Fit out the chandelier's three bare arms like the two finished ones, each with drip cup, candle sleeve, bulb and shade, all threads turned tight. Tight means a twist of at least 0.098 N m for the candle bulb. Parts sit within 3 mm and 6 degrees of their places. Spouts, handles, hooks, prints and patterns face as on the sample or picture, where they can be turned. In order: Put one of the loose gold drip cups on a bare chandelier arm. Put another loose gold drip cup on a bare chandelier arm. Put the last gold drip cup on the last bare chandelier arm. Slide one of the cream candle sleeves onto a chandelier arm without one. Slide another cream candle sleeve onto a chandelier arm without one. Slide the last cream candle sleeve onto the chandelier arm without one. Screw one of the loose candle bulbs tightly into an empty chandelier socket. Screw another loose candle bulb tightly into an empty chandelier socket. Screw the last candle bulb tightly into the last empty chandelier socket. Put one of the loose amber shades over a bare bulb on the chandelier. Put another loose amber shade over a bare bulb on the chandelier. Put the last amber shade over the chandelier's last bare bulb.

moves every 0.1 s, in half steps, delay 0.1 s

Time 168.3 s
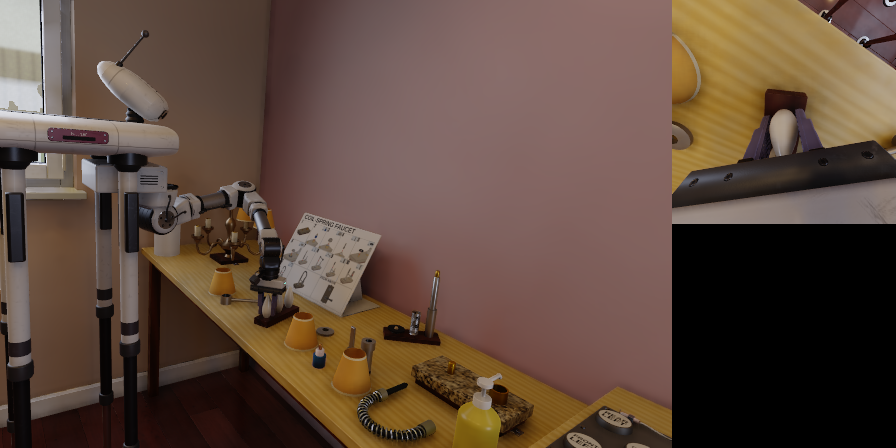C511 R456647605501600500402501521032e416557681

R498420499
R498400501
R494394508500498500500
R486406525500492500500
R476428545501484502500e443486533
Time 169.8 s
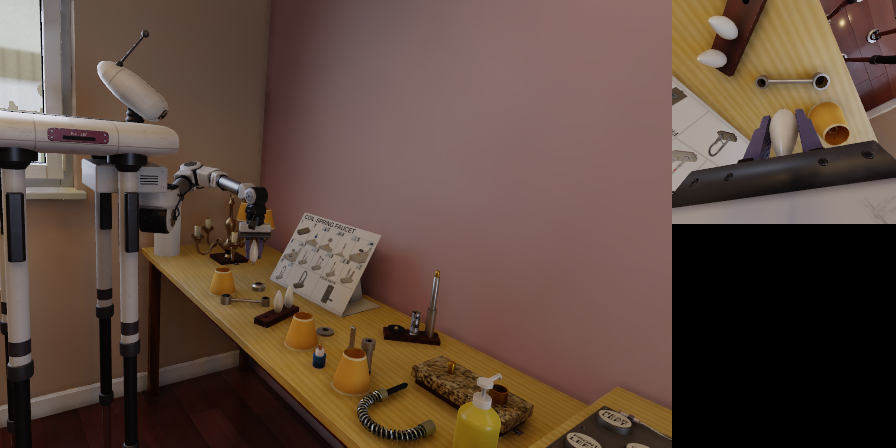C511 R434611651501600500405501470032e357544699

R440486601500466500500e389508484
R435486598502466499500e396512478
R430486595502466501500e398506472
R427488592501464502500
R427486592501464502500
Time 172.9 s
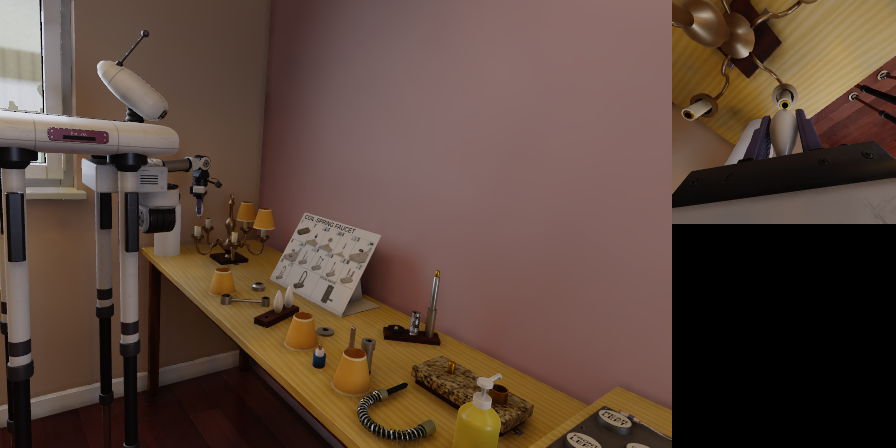C511 R351597757499600501513501401032e304546680

R493530498
R498528499
R500524500
R500522500
R500520500
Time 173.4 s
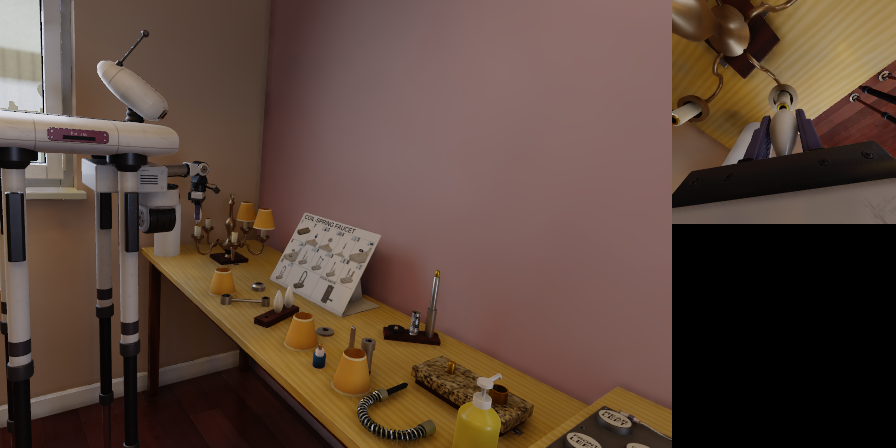C511 R349604757500600501513501401032e301550680

R500518500
R500514500
R499512498
R499508498
hold
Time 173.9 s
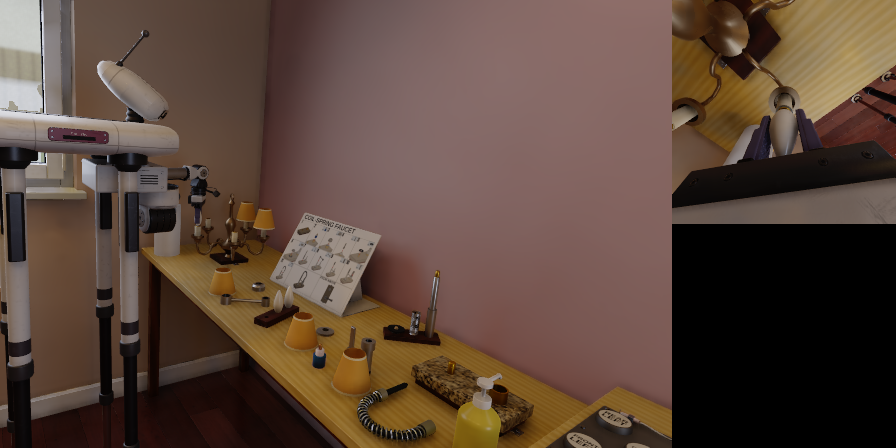C511 R350607757500600501513501401033e301552680

hold
R499502498501526502500
R499502498501554502500
R499502498501584502500
R499502498501602502500
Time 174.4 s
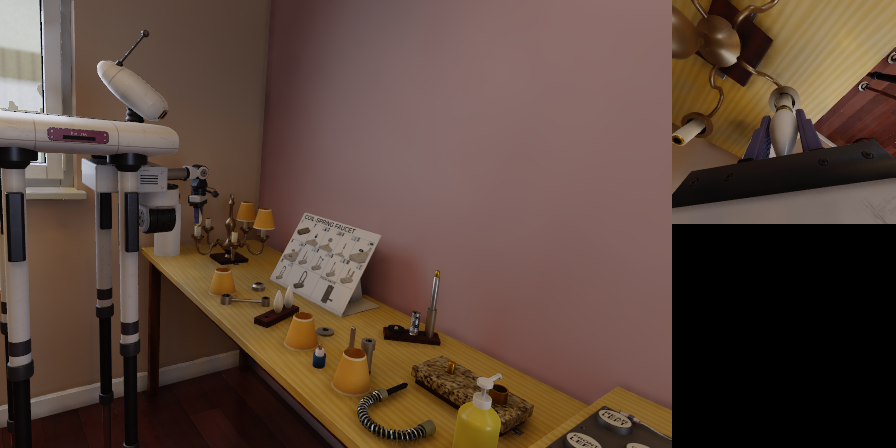C511 R350607757500600501490501400032e301552680

R499502498501614502500
R499502498501616504500
R499502498501616504500
R499502498501616504500
R499502498501616502500
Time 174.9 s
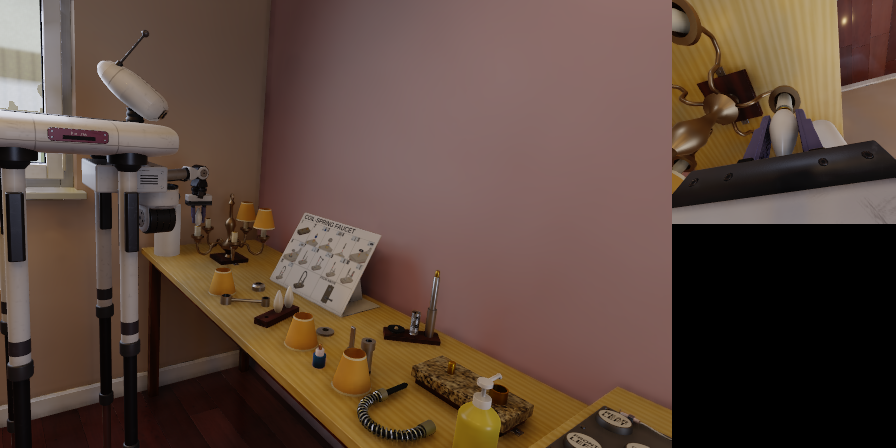C511 R350607757500600501413501451032e301555681

R499502498501616502500
R499502498499616502500
R499502498501616504500
R498500499501616504500
R498500499501616504500
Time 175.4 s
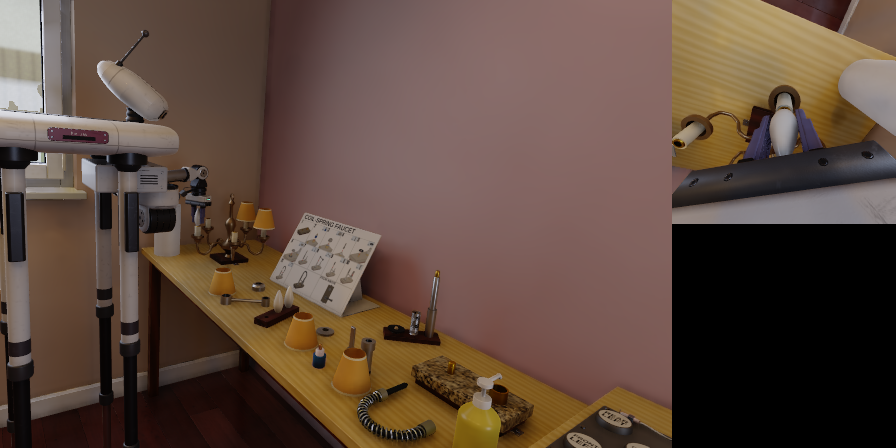C511 R350607757501600501411500546033e300558681

R498500499501614504500
R498500501502614506500
R498500501502614506500
R498500501503616503500
R500500500503614503500
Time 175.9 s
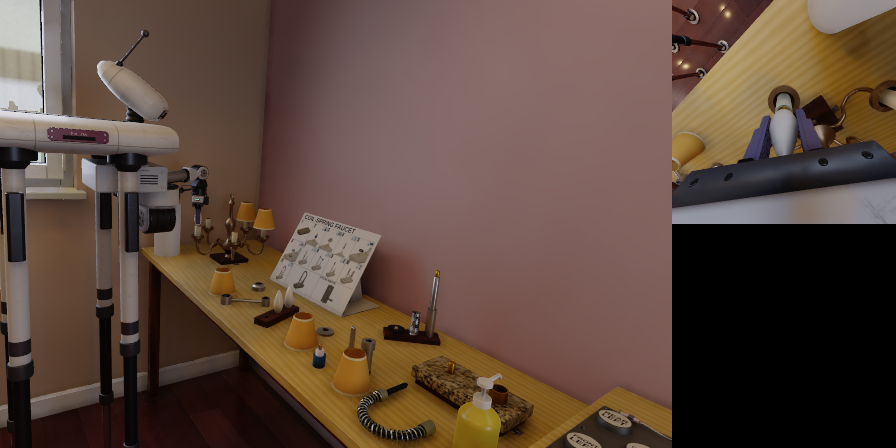C511 R350608757500600500489500599032e301559681

R500500500503614503500
R500500500503614503500
R500500500502616501500
R500500500502614501500
R498500501502614501500
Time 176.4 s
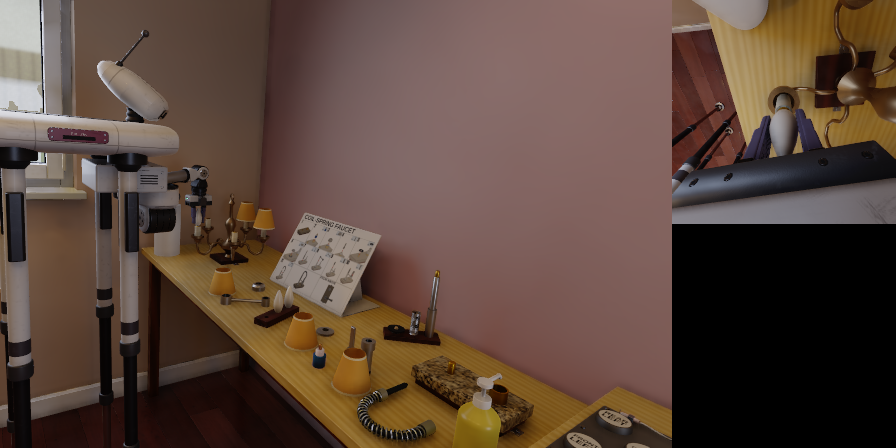C511 R350608757500600500577500564032e301561682

R498500501502614501500
R498500501501612502500
R499500498501598502500
R499500498501576502500
R498500499501544502500
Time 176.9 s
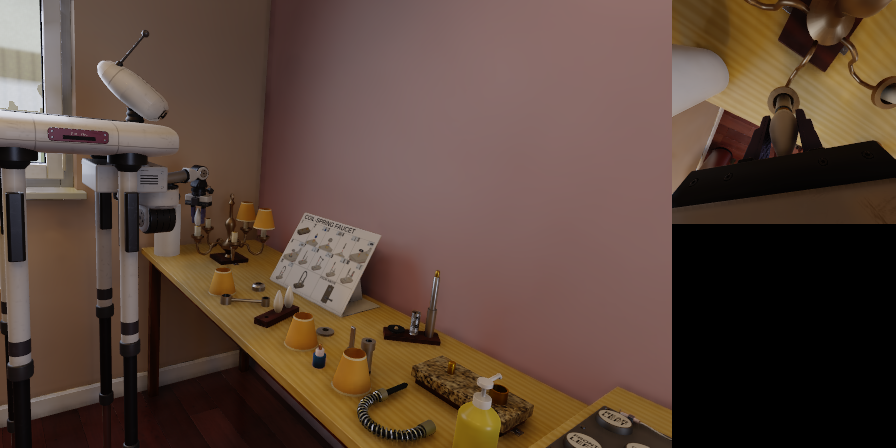C511 R350608757500600501598500478032e300562682

R498500499501518502500
hold
hold
R498500499501498502510
hold
R500500500
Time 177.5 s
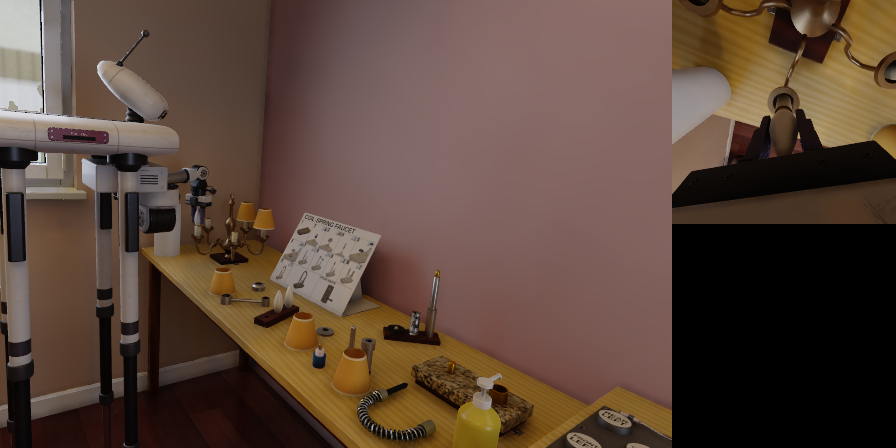C511 R350608757501600501594500465032e300562682

hold
R502500499501496502500
R500500500500472500500
R500500500500444500500e500504500
R500500500499414498500
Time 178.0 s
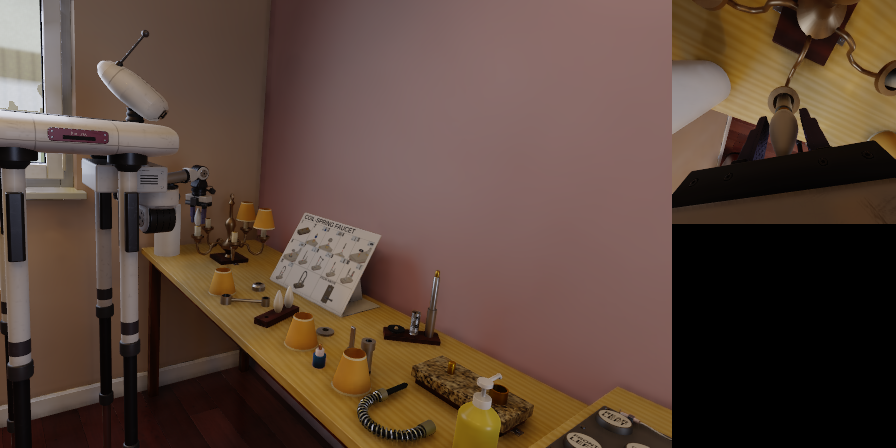C511 R350608757500600501597500477042e300562682

R500500500499394498500
R500500500501384498500
R500500500501382498500
R500500500499380498500
R500500500499380498500
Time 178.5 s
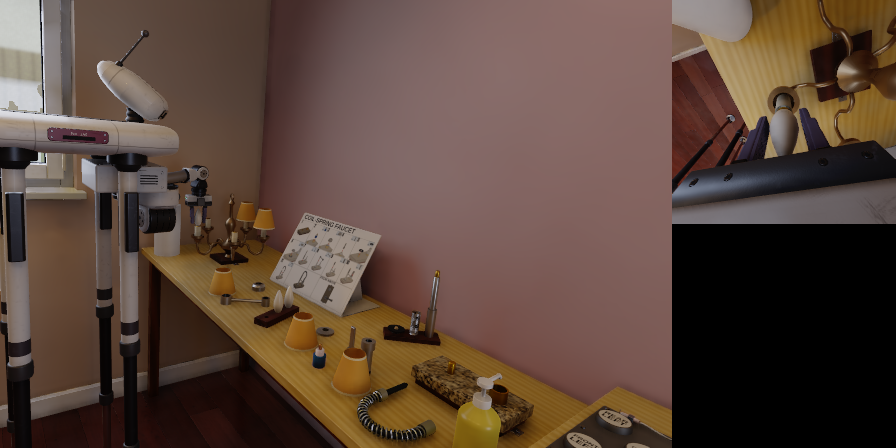C511 R350608757500600501577499564042e300562682

R500500500499382498500
R500500500499382498500e500502500
R500500500499380498500
R500500500499380498500
R500500500501382498500
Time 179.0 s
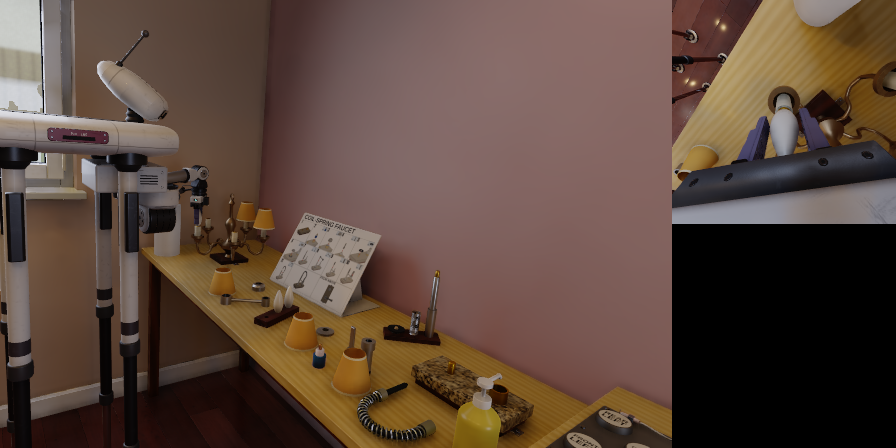C511 R350608757500600501485499599042e301561682

R500500500501382498500
R500500500499382498500
R500500500499380498500
R500500500499380498500
R500500500499380498500
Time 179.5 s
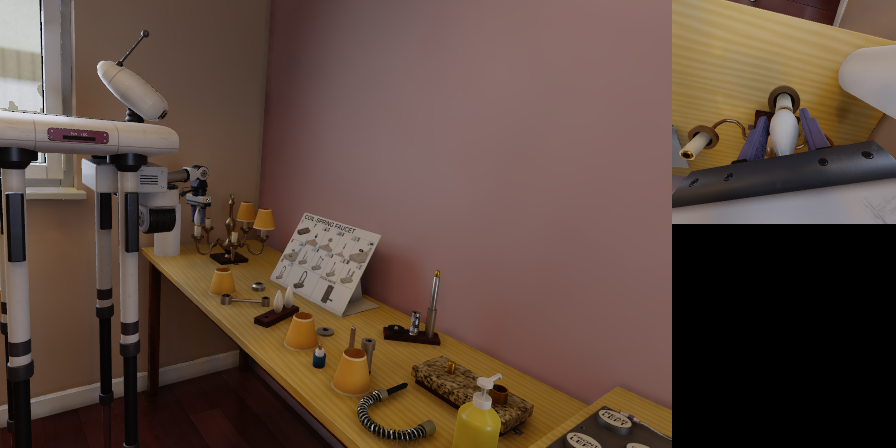C511 R350608757500600501408499539042e300558681

R500500500499382498500
R500500500499382498500e499496498
R500500500499382498500
R500500500499384498500
R500500500500398500500
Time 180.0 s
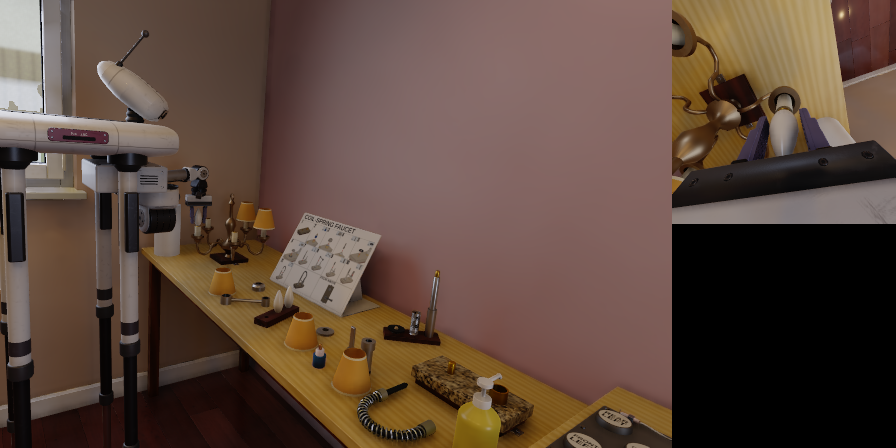C511 R350608757500600501418500442042e301557681

R500500500500420500500
R500500500500454500500
R500500500
hold
R500500500500500500494
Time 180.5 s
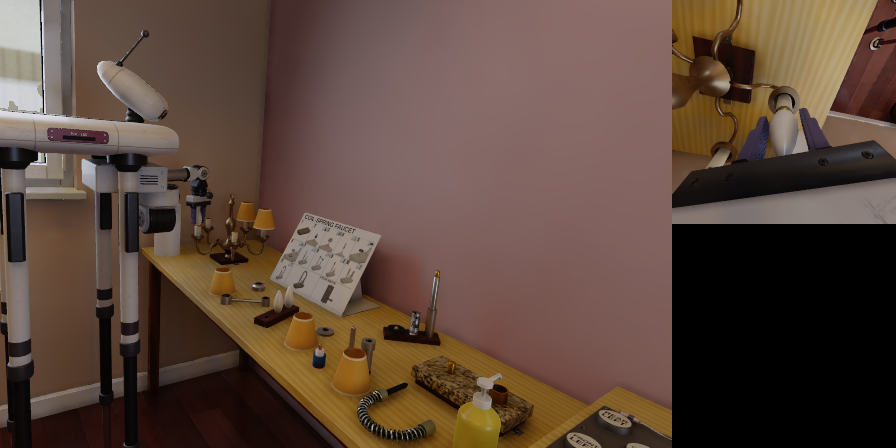C511 R350608757500600501454500411042e301554681

hold
hold
R500500500500500500494
hold
R500500500500500500494
hold
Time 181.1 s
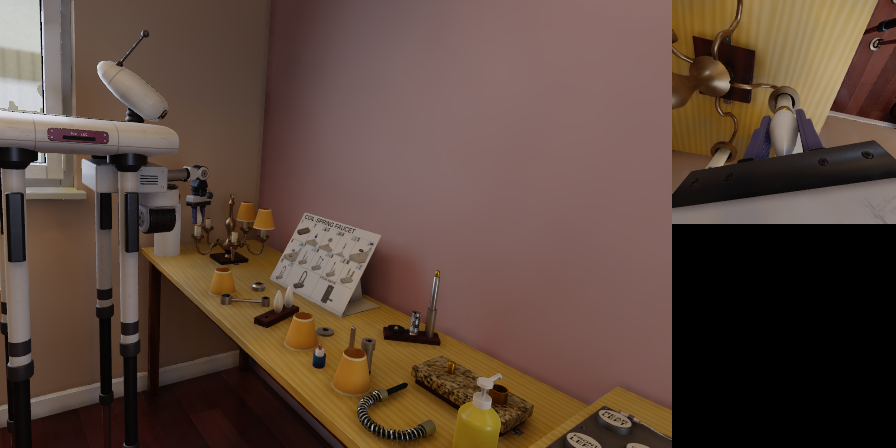C511 R350608757500600501454500411033e301554681

R500500500500500500494
R500500500500504500500
R500500500500528500500
R500500500500556500500
R500500500500586500500
R500500500501606502500
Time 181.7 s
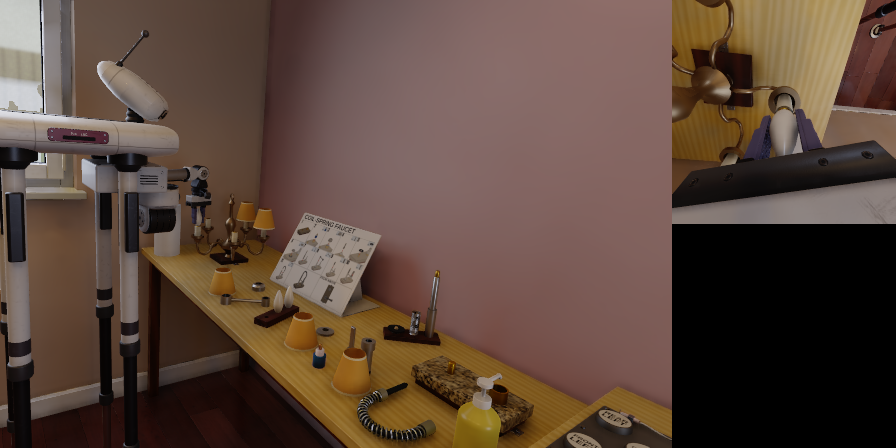C511 R350608757500600501439500421032e301555681

R500500500501616502500
R500500500501618502500
R500500500501620502500
R500500500503620503500
R500500500503620503500
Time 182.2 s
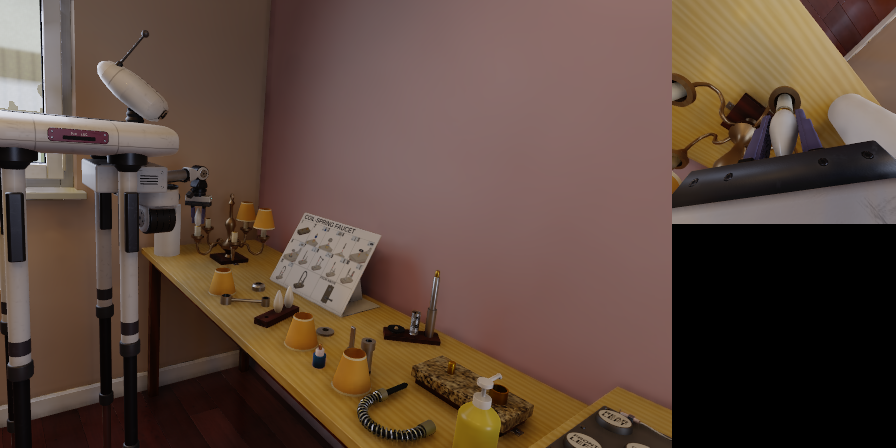C511 R350608757501600500400501505032e301558681

R500500500503618503500
R500500500503618503500
R500500500503618503500
R500500500503620503500
R500500500504620505500
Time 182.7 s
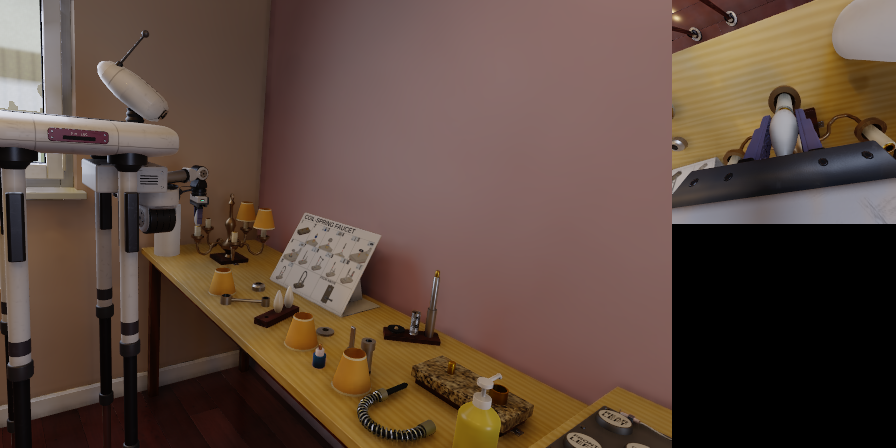C511 R350608757501600500452501588032e300560681

R500500500505620503500
R500500500505618503500
R500500500505618503500
R500500500504620501500
R500500500504620501500
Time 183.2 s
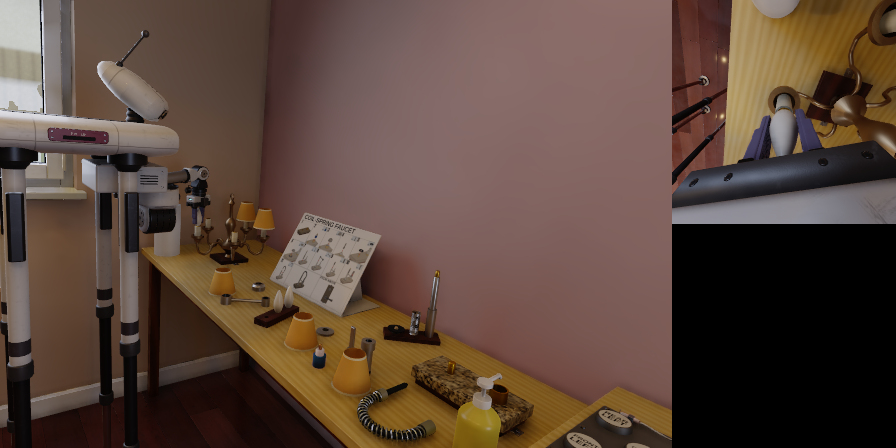C511 R350608757500600499550501587032e301561682

R500500500502620501500
R500500500502618501500
R500500500502616501500
R500500500502600501500
R500500500502580501500
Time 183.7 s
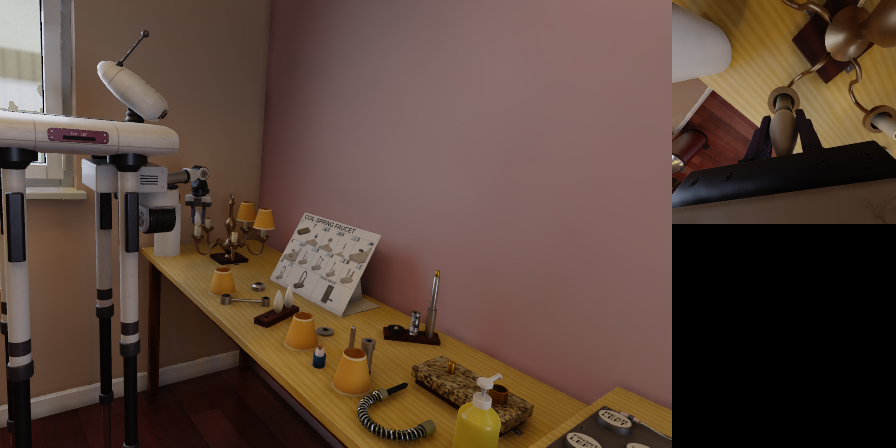C511 R350608757500600500600500502032e301562682

R500500500502546501500
R500500500502520499500
hold
hold
R500500500502498499510
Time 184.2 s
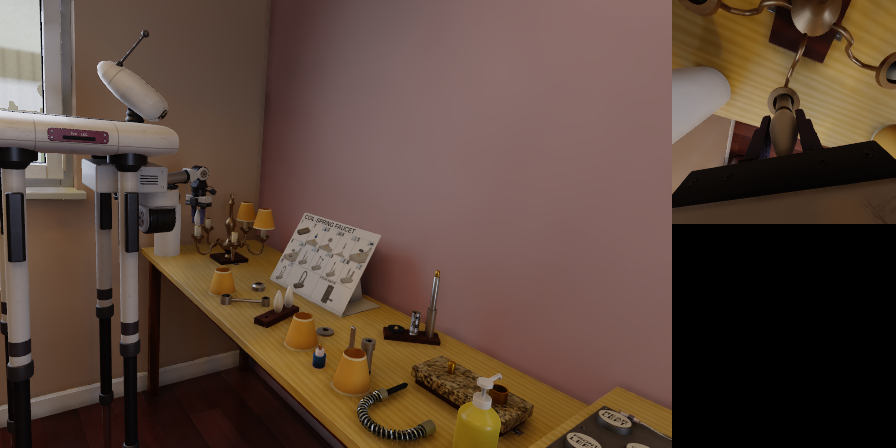C511 R350608757500600500594500465032e301563682

hold
hold
hold
hold
hold
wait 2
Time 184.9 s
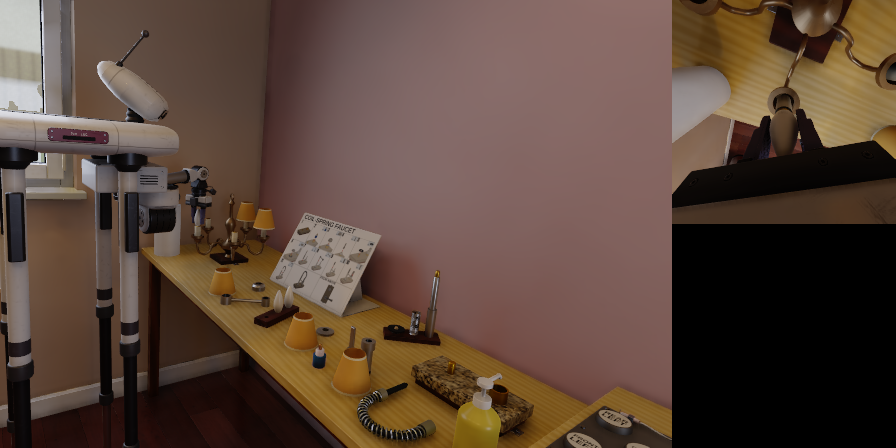C511 R350608757500600500594500466041e301563682

R500500500500496500500
R500500500500474500500
R500500500500446500500
R500500500500414500500e500502500
R500498500499394498500
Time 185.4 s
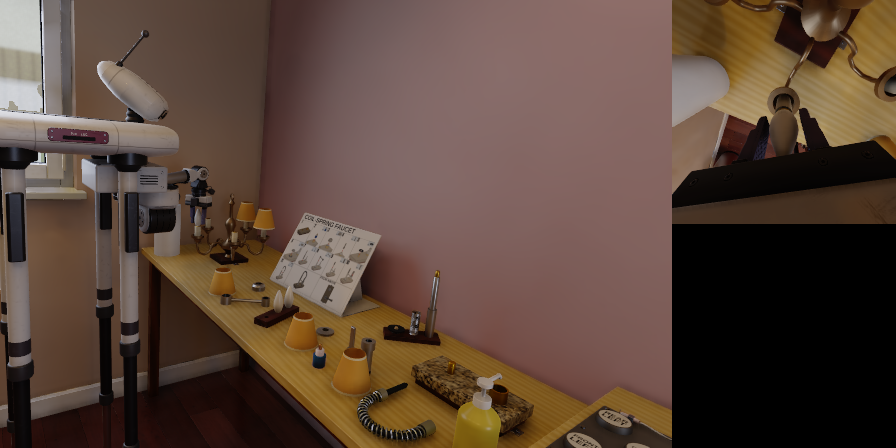C511 R350608757500600501598500483042e300562682

R500500500499384498500
R498500501499380498500
R500500500499380498500
R500500500501380498500
R500500500501382498500
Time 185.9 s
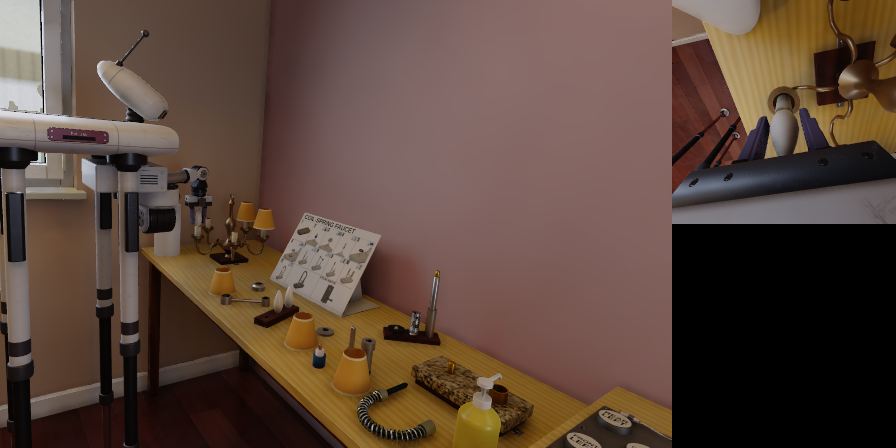C511 R350608757500600500570500572042e300562682

R500500500499382498500
R500498500499382498500e503500503
R500500500499380498500
R500500500499380498500
R500500500499382498500
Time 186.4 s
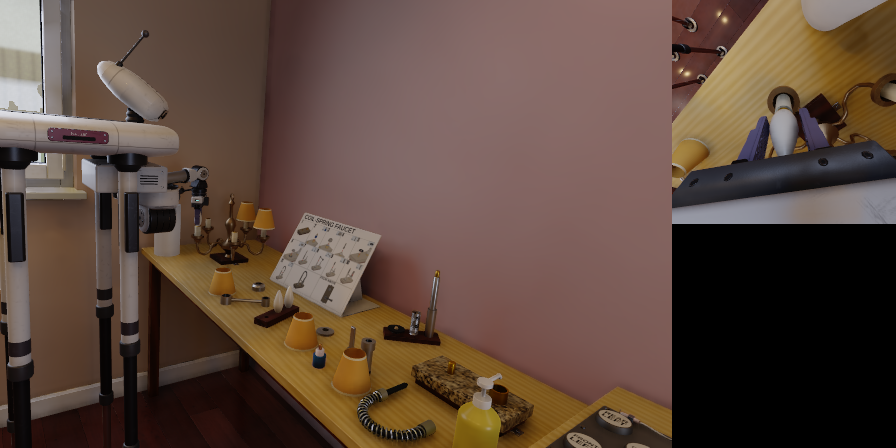C511 R350608757500600501476499597042e300561681

R500500500499382498500
R500502500499382498500
R500500500499380498500
R500500500499380498500
R500500500499380498500
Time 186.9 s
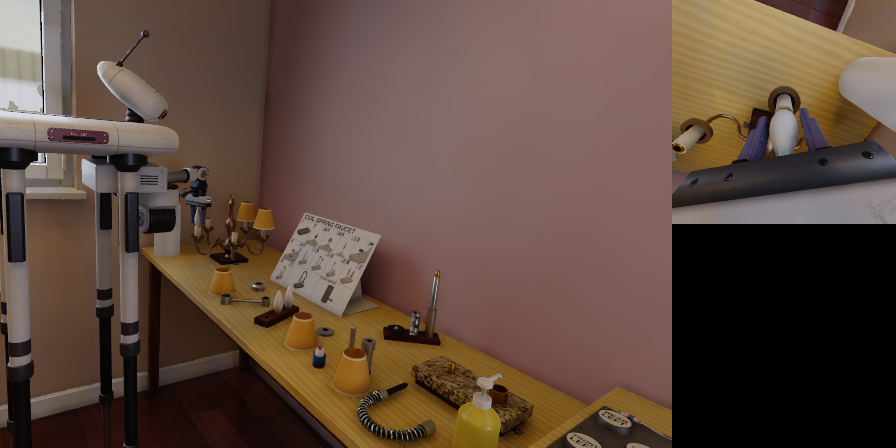C511 R350608757500600501405500530042e301559681

R500500500500382500500
R500500500500382500500e499496498
R500498500501384498500
R500500500501398498500
R500500500500420500500
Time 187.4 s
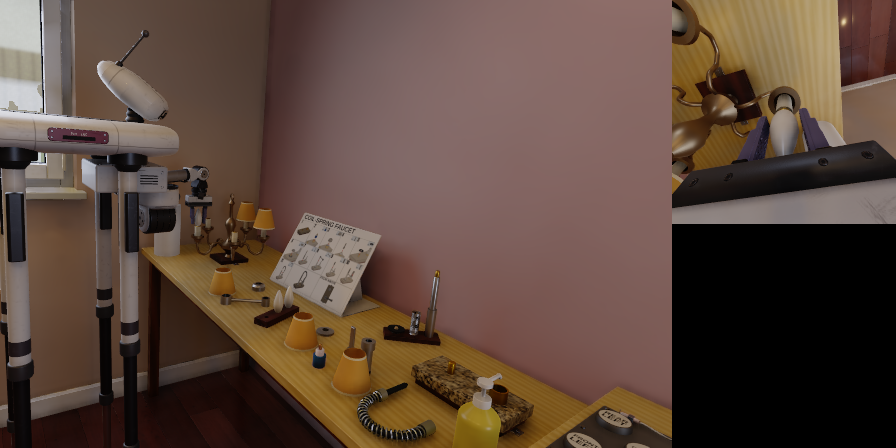C511 R350608757500600501425500434042e300557681

R500500500498454501500
hold
R500500500
R502500499500500500494
hold
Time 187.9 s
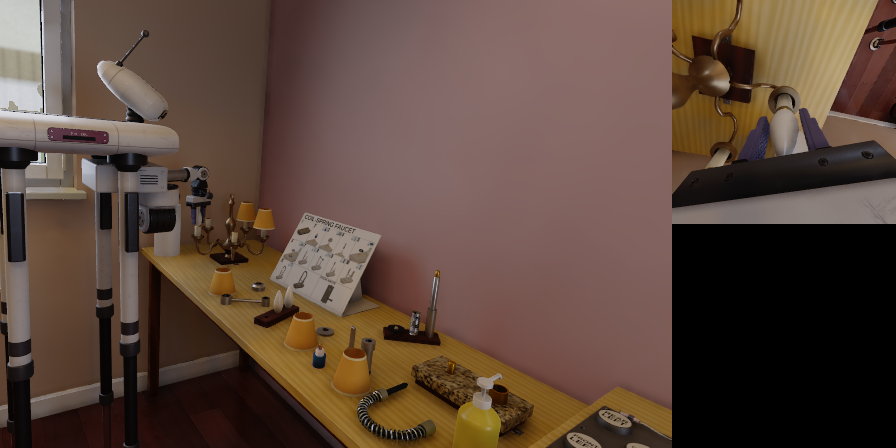C511 R350608757499600501454500411042e301555681

R500500500
hold
hold
R500500500500500500494
hold
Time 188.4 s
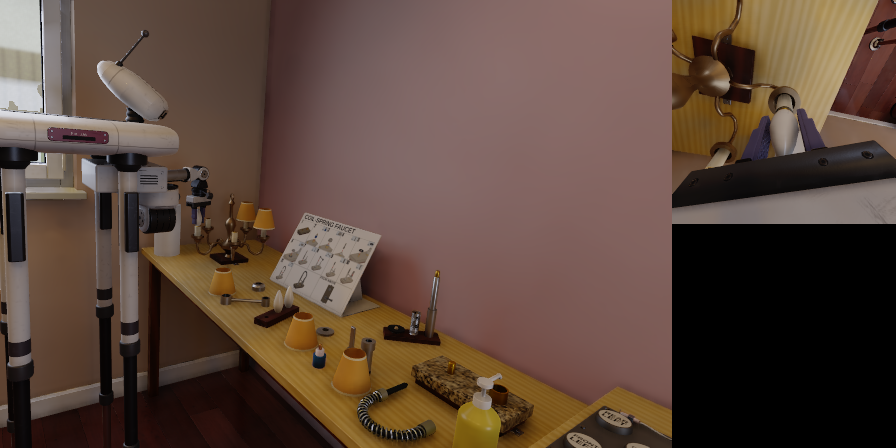C511 R350608757499600501454500411036e301555681

R500500500500500500494
hold
R500500500500500500494
R500500500500506500500
R500500500500526500500
R500500500500554500500
R500500500500582500500
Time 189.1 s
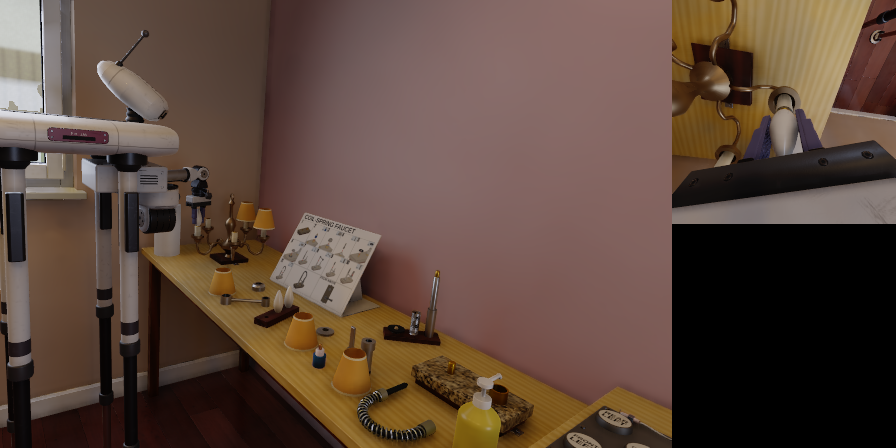C511 R350608757500600501444500417032e301555681

R500500500501602502500
R500500500501610502500
R500500500501614502500
R500500500501614502500
R500500500501614504500
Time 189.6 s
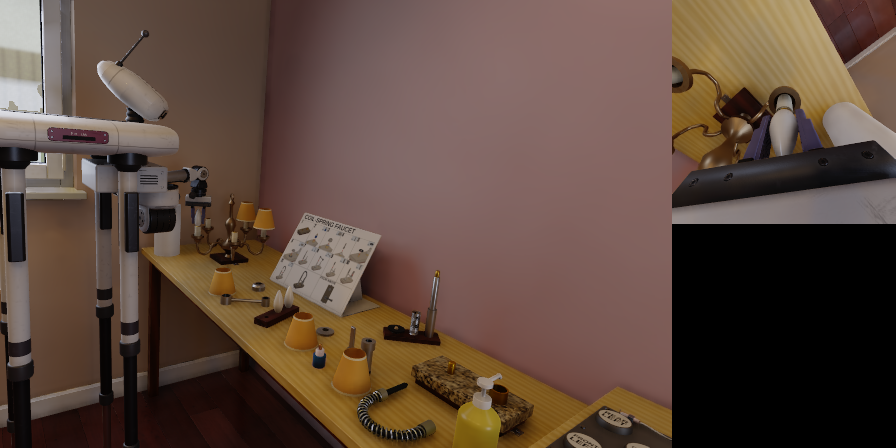C511 R350608757501600500400501491032e300558681

R500500500503614503500
R500500500503614503500
R500500500503614503500
R500500500503614503500
R500500500503614503500
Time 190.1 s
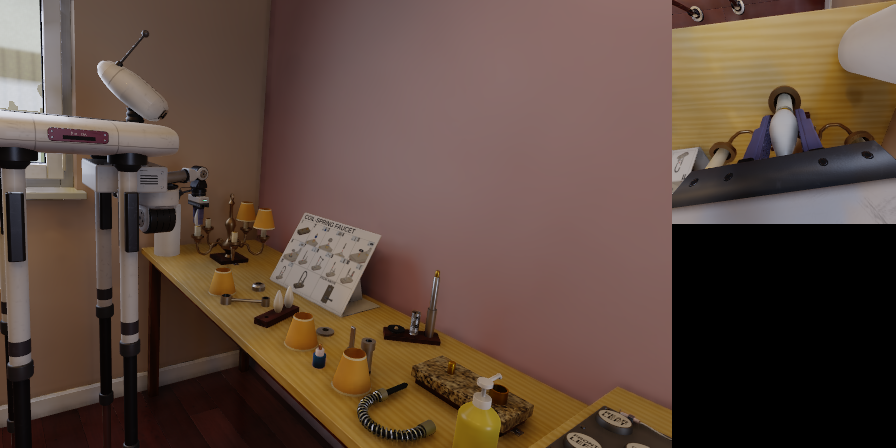C511 R350609757501600500437501578032e300560681

R500500500504614505500
R500500500505614503500
R500500500505612503500
R500500500504598501500
R500500500504576501500
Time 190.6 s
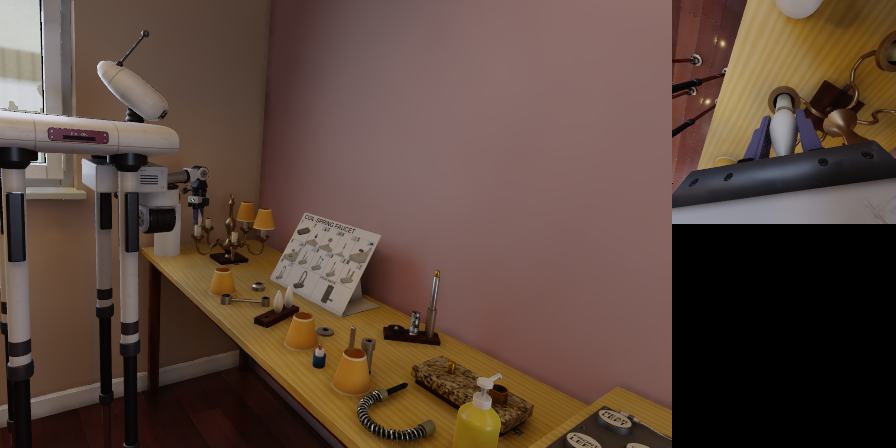C511 R350609757500600499528501596032e301561682

R500500500504544501500
hold
hold
hold
R500500500502522499500
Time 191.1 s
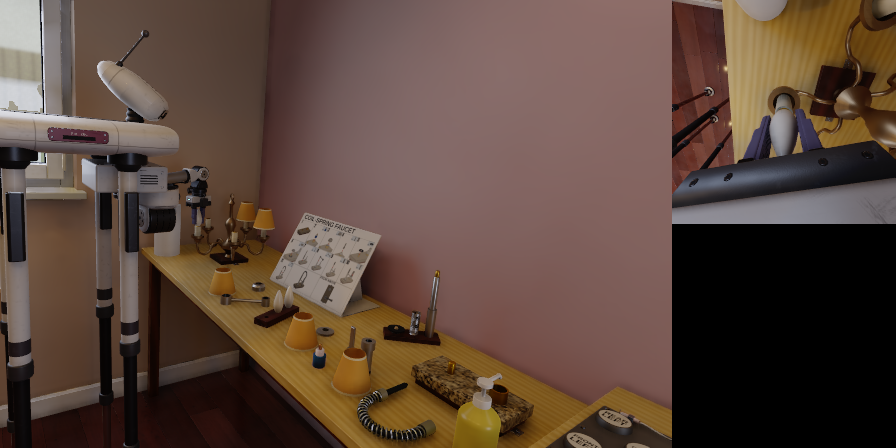C511 R350609757500600500553500585032e301561682

R500500500502546499500
R500500500502570501500
R500500500502584501500
R500500500502592499500
R500500500502594499500
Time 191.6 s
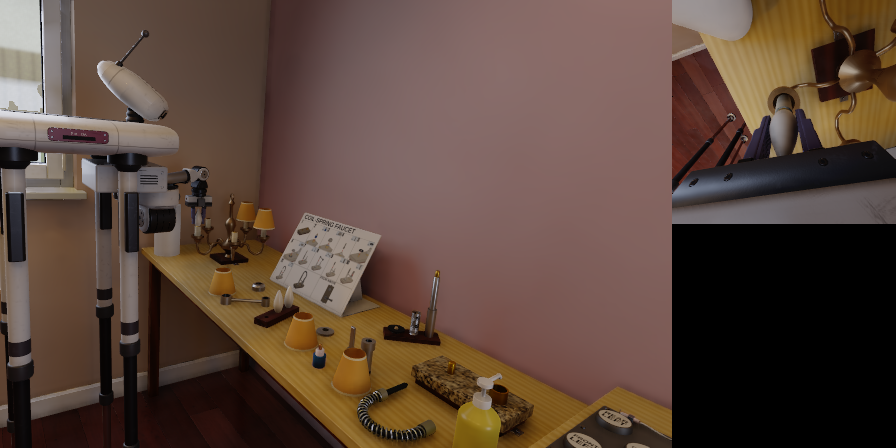C511 R350609757499600500587500549032e301562682

R500498500502594501500
R500498500502592501500
R499498498502580501500
R499498498502562501500
R499498498502536501500
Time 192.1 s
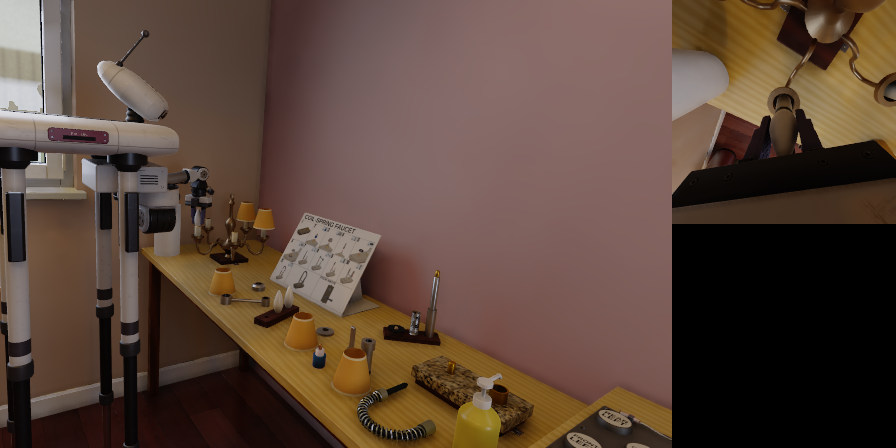C511 R350609757500600500597500476032e301563682

hold
hold
hold
R498498501500500500510
hold
R500498500502500501500
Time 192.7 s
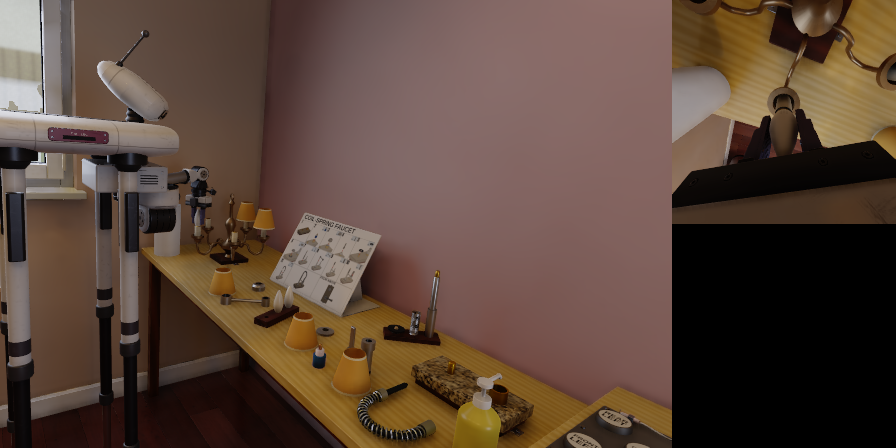C511 R350609757500600500594500466032e301563682

hold
hold
hold
R500502500500486500500
R500500500499462498500
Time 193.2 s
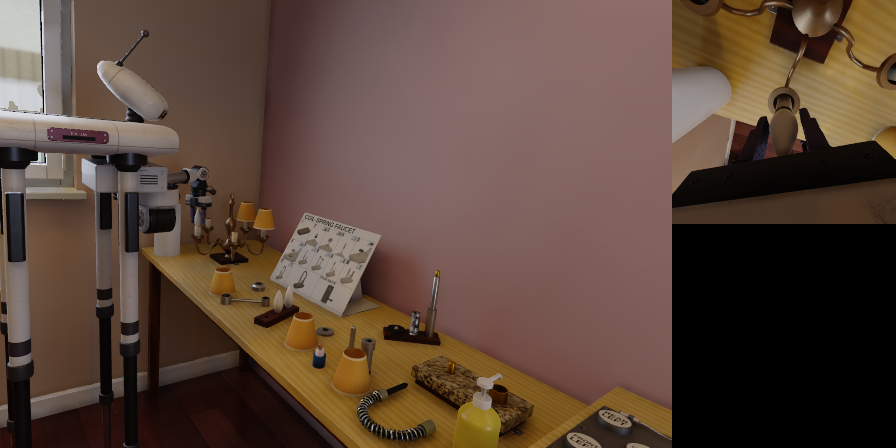C511 R350608757500600501594501466042e300563682

R500500500499434498500
R500500500499410498500e500502500
R500500500499394498500
R500500500499390498500
R500500500499388498500
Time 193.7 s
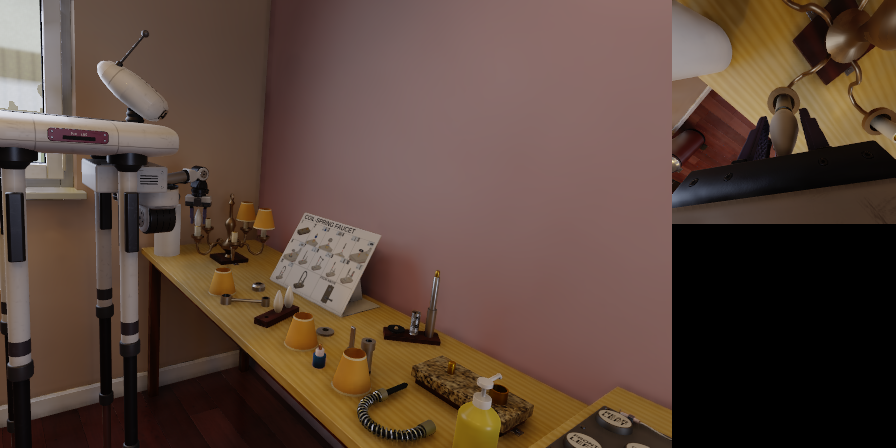C511 R350609757500600501597500524042e300563682

R500500500499388498500
R500500500499388498500
R500500500499390498500
R500500500499390498500e500500500
R500500500499388498500
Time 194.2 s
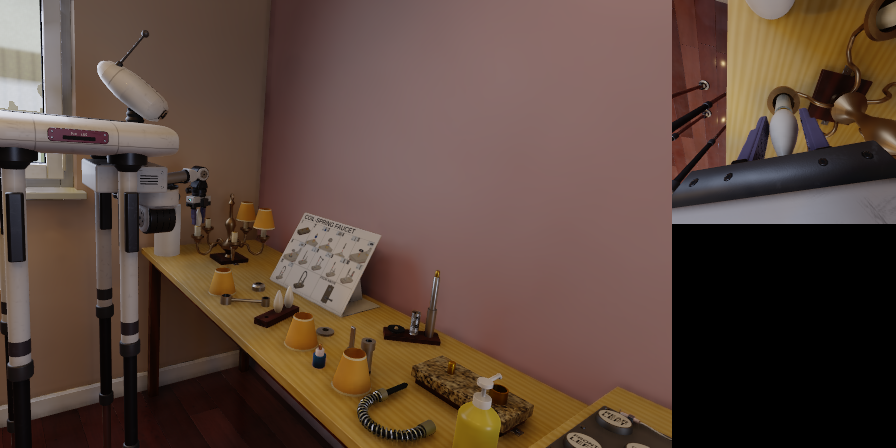C511 R350609757500600501536499593042e300561682

R500500500499388498500
R500500500500388500500
R500500500500390500500
R500500500501390498500
R500500500501398498500
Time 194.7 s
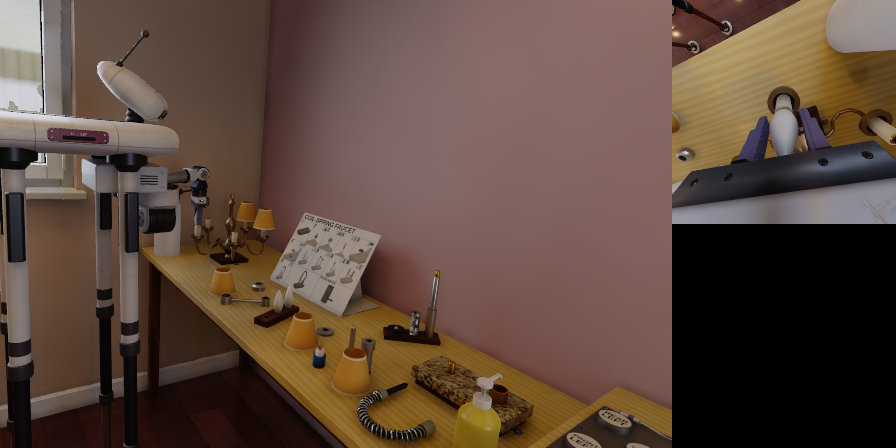C511 R350609757499600501445499583042e301560682

R500500500499414498500e500500500
R500500500500440500500
R500500500500470500500
hold
hold
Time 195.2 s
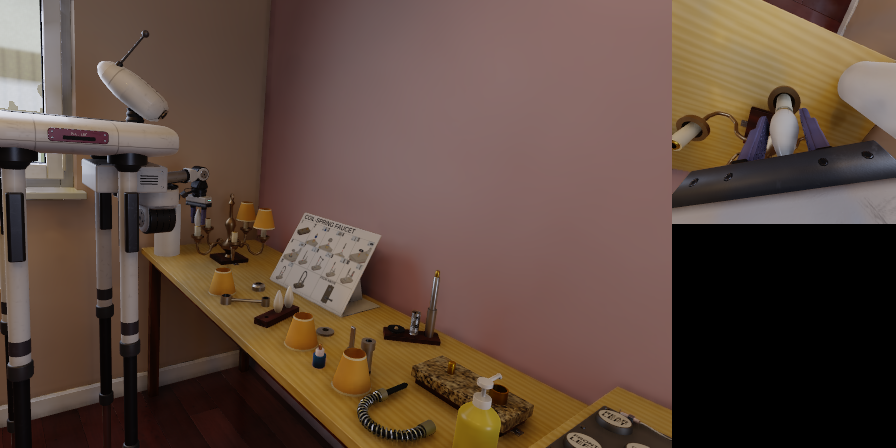C511 R350609757499600501406499534042e300559681

R500500500500502500494
hold
R500500500500500500500
hold
hold
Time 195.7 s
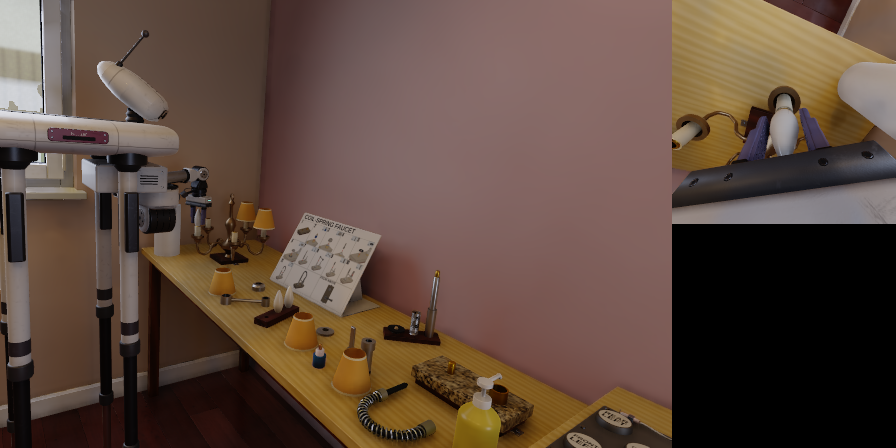C511 R350609757500600501406499534037e300559681

R500500500500500500494
hold
R500500500500500500494
hold
R500500500500500500494
R500500500500514500500
R500500500500538500500
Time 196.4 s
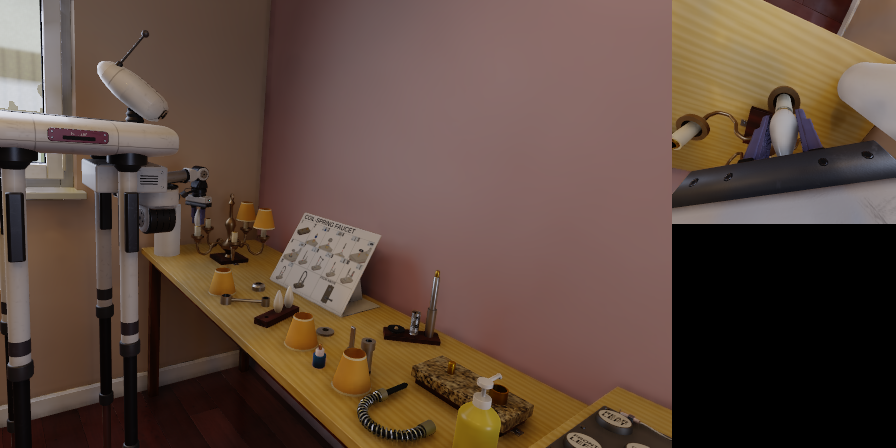C511 R350609757500600501406499535032e300559681

R500500500501568502500
R500500500501592502500
R500500500501612502504
R499500498499616504500
R498500499502618506500
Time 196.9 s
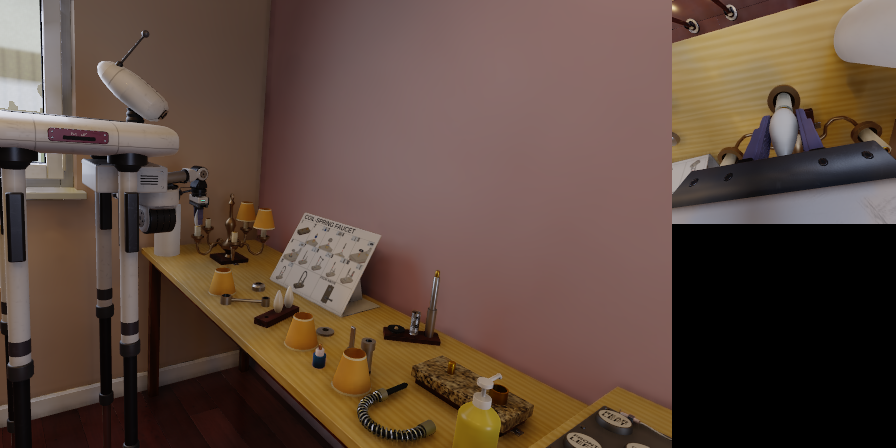C511 R350609757501600501447500585033e300560681

R498500501502618506500
R498500501502620506500
R498500501504618505500
R498500501503618503500
R498500501503616503500
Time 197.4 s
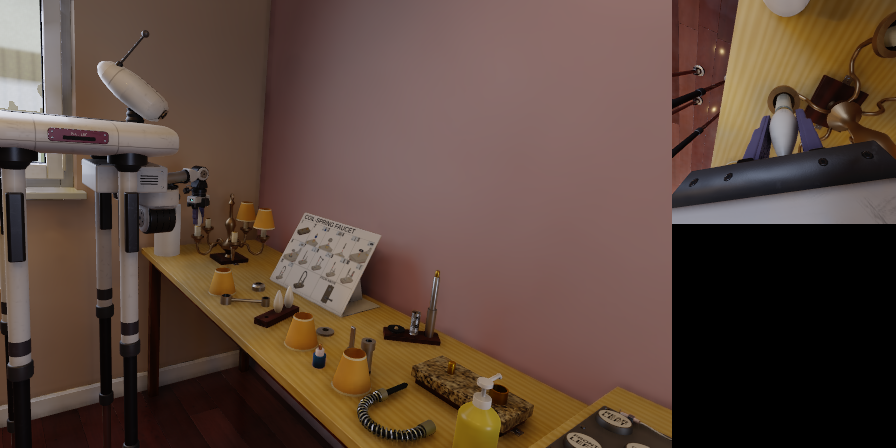C511 R350609757500600500539500592033e301561682

R500500500505618503500
R500500500502618501500
R500500500502618501500
R501500498502616499500
R501500498500608500500
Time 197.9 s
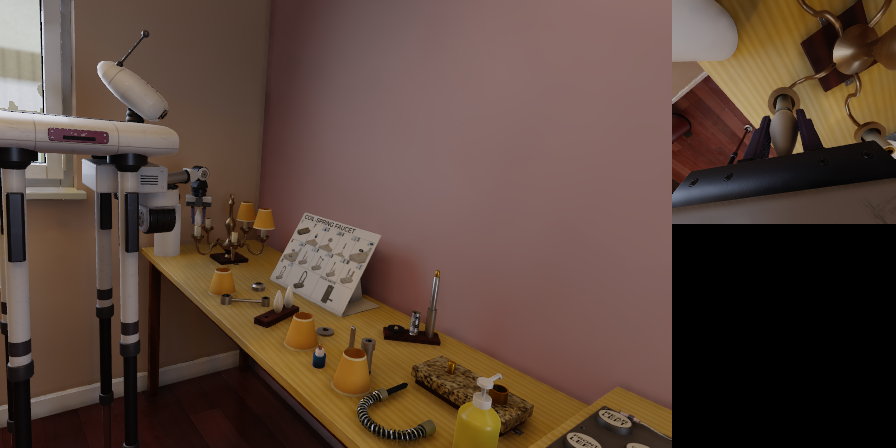C511 R350609757499600501598500521033e301562682

R499500498501592502500
R499500498502566501500
R500500500500536500500
hold
hold
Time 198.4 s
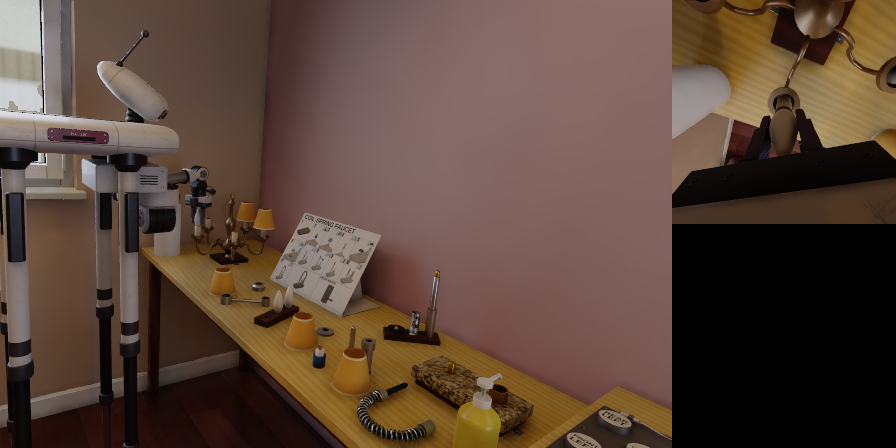C511 R350609757500600501595500468032e300563682

R500500500500506500504
hold
R500500500500504500513
hold
hold
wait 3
